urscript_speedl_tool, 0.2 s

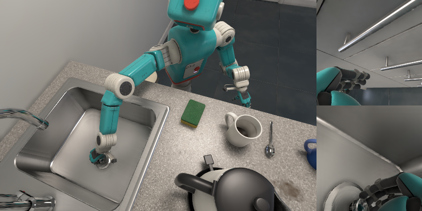R -292 714 146, -1 100 0, -88 -1 -48, 17, tips 10 16 83, 14 43 83, 3 42 83, -8 38 81, -18 39 72. L 346 703 393, 0 100 0, -41 0 91, 63, tips 10 8 81, 14 -69 82, 3 -70 83, -8 -70 80, -19 -69 68. Camera 740, -5 86 50, 100 6 0

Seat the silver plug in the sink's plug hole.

speedl(in_tool([0.000, 0.000, 0.000, 0.00, 0.00, 0.00]), a=5) # right
rq_move(255) # right
set_thumb([0.005, 0.044, -0.015]) # right
set_index([-0.005, -0.021, -0.010]) # right
set_middle([-0.001, -0.015, -0.008]) # right
set_ring([0.000, 0.000, 0.000]) # right
set_little([0.000, 0.000, 0.000]) # right
speedl(in_tool([0.000, 0.000, 0.000, 0.00, 0.00, 0.00]), a=5) # left
rq_move(0) # left
set_thumb([0.000, 0.000, 0.000]) # left
set_index([0.000, 0.000, 0.000]) # left
set_middle([0.000, 0.000, 0.000]) # left
set_ring([0.000, 0.000, 0.000]) # left
set_little([0.000, 0.000, 0.000]) # left
